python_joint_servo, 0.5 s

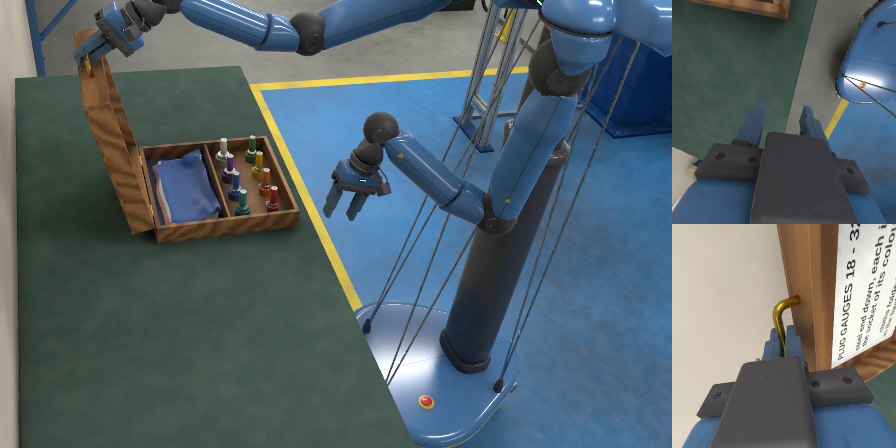R joints 2 64 51 -1 -60 91, 907 -243 400, 82 -4 -58, -58 3 -82, 10. L joints -32 -1 126 -9 -110 -65, 410 51 130, 30 -1 -96, -95 4 -30, 50. Torso joints 740. Base. Camera 974 1208 1162, -33 -69 -64, -93 35 11
right.servo_j([0.030, 1.119, 0.885, -0.014, -1.048, 1.589])
right.gripper.move(0.010)
left.servo_j([-0.550, -0.020, 2.206, -0.157, -1.920, -1.135])
left.gripper.move(0.050)
torso.move(0.740)
base.move(0.000, 0.000, 0.000)

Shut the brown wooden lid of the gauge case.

right.servo_j([0.029, 1.024, 1.116, -0.012, -1.184, 1.586])
right.gripper.move(0.000)
left.servo_j([-0.551, -0.022, 2.209, -0.157, -1.921, -1.134])
